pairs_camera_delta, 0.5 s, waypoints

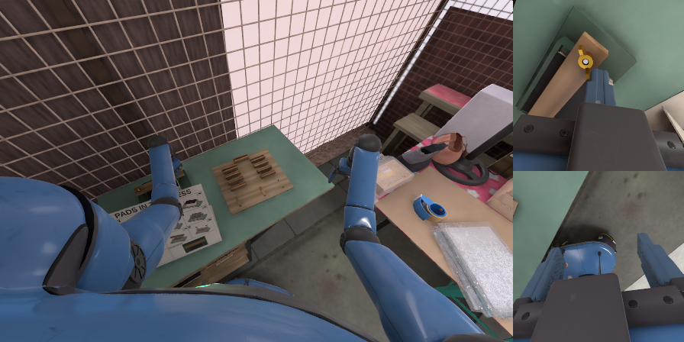R 369 46 806, 0 59 81, 97 19 -14, 94. L -399 11 947, -2 53 85, 86 44 -25, 0. Base. Camera 879, 0 -59 -81

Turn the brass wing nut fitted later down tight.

R: position x=+0 y=+0 z=+0 rotation rx=+0.0 ry=+0.1 rz=+0.0 | L: position x=-28 y=-33 z=+25 rotation rx=+0.3 ry=-11.8 rz=-18.8 grip=+1 | base forward=+0 left=+0 turn_left=+0.0
